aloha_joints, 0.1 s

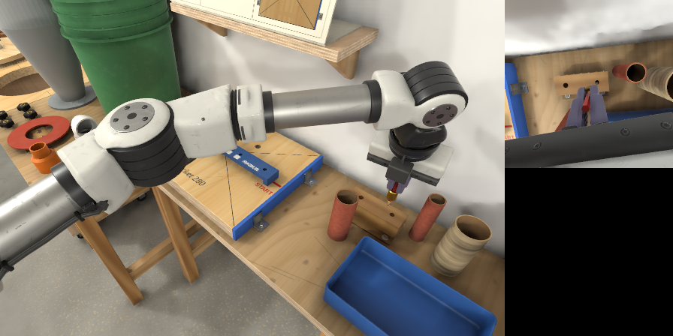R joints 2 99 91 50 95 85 127, 905 -312 125, 29 0 -96, 0 -100 0, 6. Torso joints 524. Base. Camera 440 -344 534, 57 46 -68, 61 -79 -3
[0.036, 1.735, 1.593, 0.874, 1.662, 1.475, 2.223, 0.06, 0.524, 0.000, 0.000, 0.000]

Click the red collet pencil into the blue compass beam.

[-0.117, 1.754, 1.573, 1.075, 1.645, 1.485, 2.175, 0.00, 0.524, 0.000, 0.000, 0.000]
